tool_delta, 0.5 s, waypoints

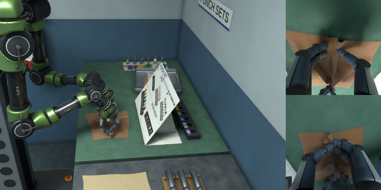R -134 946 1183, 0 100 0, -99 0 -17, 0, tips 0 -7 143, 12 6 144, -12 6 144. L -165 961 1349, 0 100 0, 98 0 19, 24, tips 0 20 144, 12 -21 146, -12 -22 146. Base. Camera 1798, 2 52 85, 100 -4 0

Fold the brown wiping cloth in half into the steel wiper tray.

R500499500t500516492i500487494m500489495 L500501504500500500476t500487497i500513498m500513497
